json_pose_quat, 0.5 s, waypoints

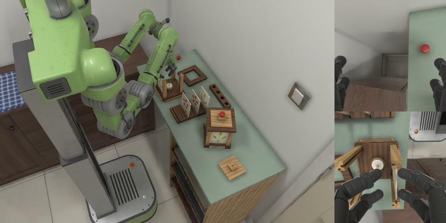R 425 159 186, -3 12 -99, -100 -2 3, 22, tips 18 -19 146, 18 19 147, -18 20 146, -18 -19 147. L 546 467 162, 48 31 -82, 5 -95 -32, 126, tips 18 74 147, 18 -74 147, -18 -74 147, -18 74 147. Base. Camera 45 -779 1188, 23 56 -80, 92 -39 -1
{"right": {"position": [0.425, 0.159, 0.186], "rotation": [0.033, -0.712, 0.700, 0.052], "gripper": 0.022, "thumb": [0.018, -0.019, 0.146], "index": [0.018, 0.019, 0.147], "middle": [-0.018, 0.020, 0.146], "ring": [-0.018, -0.019, 0.147]}, "left": {"position": [0.546, 0.467, 0.162], "rotation": [0.165, -0.954, 0.017, -0.249], "gripper": 0.126, "thumb": [0.018, 0.074, 0.147], "index": [0.018, -0.074, 0.147], "middle": [-0.018, -0.074, 0.147], "ring": [-0.018, 0.074, 0.147]}, "base": [0.000, 0.000, 0.000]}

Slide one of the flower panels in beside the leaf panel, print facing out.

{"right": {"position": [0.475, 0.017, 0.162], "rotation": [-0.017, -0.711, 0.702, 0.023], "gripper": 0.023, "thumb": [0.018, -0.020, 0.146], "ring": [-0.018, -0.020, 0.146]}, "left": {"rotation": [0.164, -0.954, 0.017, -0.248]}}
